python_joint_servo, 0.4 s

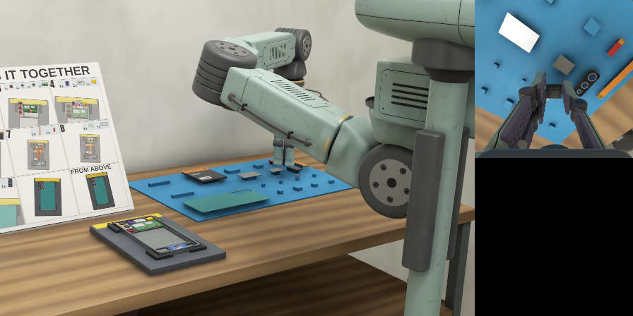R joints -12 107 91 85 73 91 81, 705 -301 52, 0 0 -100, 44 -90 0, 21. Torso joints 617. Base. Camera -332 943 477, 67 -70 -26, -72 -70 3
arm.servo_j([-0.202, 1.874, 1.584, 1.482, 1.267, 1.584, 1.411])
arm.gripper.move(0.021)
torso.move(0.617)
base.move(0.000, 0.000, 0.000)

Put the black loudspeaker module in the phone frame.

arm.servo_j([-0.460, 1.914, 1.496, 1.730, 1.217, 1.583, 1.256])
arm.gripper.move(0.018)
torso.move(0.618)
